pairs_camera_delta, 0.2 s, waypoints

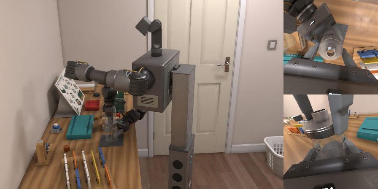R -200 246 2002, -68 48 -55, -71 -25 66, 79. L -195 176 1981, 2 93 36, -4 36 -93, 73. Base. Camera 1016, -1 -93 -37

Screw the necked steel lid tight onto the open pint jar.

R: position x=+0 y=+1 z=+0 rotation rx=+0.3 ry=+0.0 rz=-0.3 grip=-8 | L: position x=+0 y=+1 z=+1 rotation rx=+0.8 ry=+26.1 rz=+10.2 grip=-3 | base forward=+0 left=+0 turn_left=+0.0
